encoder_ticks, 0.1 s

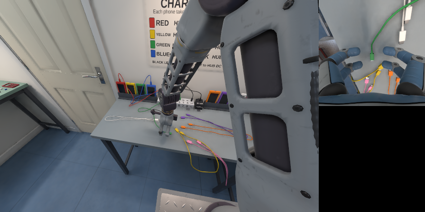R joints -29 31 124 0 25 37, 657 219 887, 0 0 -100, 99 -14 0, 46, tips 18 -31 131, 18 31 131, -18 31 130, -18 -30 131. Torso joints 438. Base. Head 9 42. Camera 282 203 1415, 73 11 -67, 15 -99 0
1713,2396,3464,2050,2332,2471,46,18,-31,131,18,31,131,-18,31,130,-18,-30,131,438,0,0,2048,2146,2530

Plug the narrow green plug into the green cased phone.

1713,2418,3465,2050,2310,2471,38,18,-27,131,18,26,131,-18,26,130,-18,-26,131,438,0,0,2048,2146,2530
